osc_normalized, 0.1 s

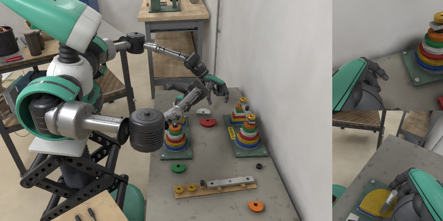R 421 77 870, -37 -8 -93, -5 100 -6, 31, tips 15 14 124, 15 75 125, 7 45 63, -10 43 56, -22 41 51. L 625 195 868, 6 -41 -91, -99 -13 0, 40, tips 16 -9 124, 15 -84 126, 7 -43 74, -10 -40 66, -22 -39 60. Base. Camera 423 -850 1531, -3 83 -56, 100 1 -5

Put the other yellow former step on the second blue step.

[0.004, -0.001, 0.004, 0.000, 0.000, 0.000, 0.33, 0.000, 0.000, 0.000, -0.002, 0.006, 0.000, 0.000, 0.000, 0.000, 0.000, 0.000, 0.000, 0.000, 0.000, 0.000, 0.000, 0.000, 0.000, 0.000, 0.000, 0.000, 0.17, 0.000, 0.000, 0.000, 0.000, 0.000, 0.000, 0.000, 0.000, 0.000, 0.000, 0.000, 0.000, 0.000, 0.000, 0.000, 0.000, 0.000, 0.000]
